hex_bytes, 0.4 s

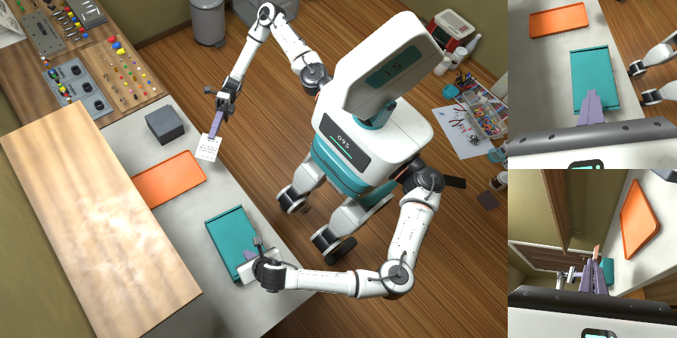R -105 1181 737, -26 0 -97, 0 100 0, 0. L 31 1182 299, -24 87 44, 88 0 48, 0. Base. Camera 2120, 4 89 46, 100 -4 0

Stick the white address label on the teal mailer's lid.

6407FCCD37C352E7FBFFF800800800800800800FFF800800800
